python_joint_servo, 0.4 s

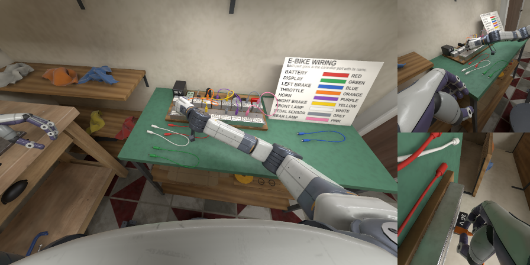R joints 47 16 -64 94 -7 -49 -11, 667 30 77, 87 -24 -43, 31 94 10, 0, tips 16 35 106, 19 56 108, 7 45 63, -10 43 56, -22 42 51. L joints 78 95 -81 83 146 -83 -49, 389 478 184, -25 -49 -84, -75 64 -15, 24, tips 15 -28 124, 21 -66 125, 4 -66 125, -12 -67 122, -27 -69 109. Torso joints 673. Base. Camera 123 -4 538, 61 -3 -79, -5 -100 0
right.servo_j([0.817, 0.277, -1.113, 1.635, -0.129, -0.855, -0.200])
right.gripper.move(0.000)
right.move_thumb(0.016, 0.035, 0.106)
right.move_index(0.019, 0.056, 0.108)
right.move_middle(0.007, 0.045, 0.063)
right.move_ring(-0.010, 0.043, 0.056)
right.move_little(-0.022, 0.042, 0.051)
left.servo_j([1.357, 1.659, -1.413, 1.454, 2.554, -1.450, -0.851])
left.gripper.move(0.024)
left.move_thumb(0.015, -0.028, 0.124)
left.move_index(0.021, -0.066, 0.125)
left.move_middle(0.004, -0.066, 0.125)
left.move_ring(-0.012, -0.067, 0.122)
left.move_little(-0.027, -0.069, 0.109)
torso.move(0.673)
base.move(0.000, 0.000, 0.000)

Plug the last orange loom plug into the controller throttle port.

right.servo_j([0.802, 0.274, -1.116, 1.618, -0.142, -0.837, -0.190])
right.move_thumb(0.020, 0.054, 0.095)
right.move_index(0.023, 0.038, 0.095)
right.move_ring(-0.010, 0.042, 0.056)
left.servo_j([1.357, 1.653, -1.413, 1.448, 2.553, -1.452, -0.849])
left.gripper.move(0.023)
